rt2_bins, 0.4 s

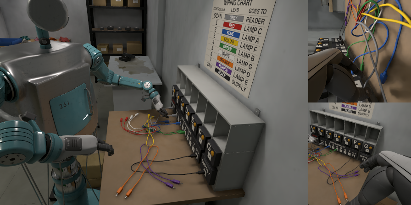R 362 -199 295, -24 46 -85, 82 57 8, 96, tips 15 -12 123, 21 106 124, 4 106 125. L 402 488 60, 61 29 -73, -43 90 0, 14, tips 15 -26 124, 16 -67 125, 6 -43 74. Base. Camera 683 -537 692, -30 84 -46, 93 36 3

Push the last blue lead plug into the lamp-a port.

0 128 128 128 128 128 128 0 128 128 128 128 128 128 128 128 128 128 128 121 128 128 128 218 128 128 128 128 128 128 128 128 128 128 128 128
